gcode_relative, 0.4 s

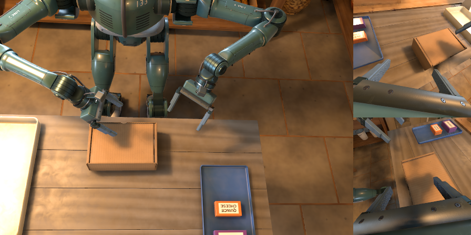R 472 -17 145, 14 69 -71, 99 -10 9, 108. L 466 220 155, 57 -40 -72, -58 -82 0, 110. Base. Camera 958 92 1176, -43 9 -90, 1 100 9

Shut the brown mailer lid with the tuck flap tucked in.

T1 G91 G1 X-13.3 Y-70.9 Z25.2 A4.1 B2.5 C-15.3 S107.7
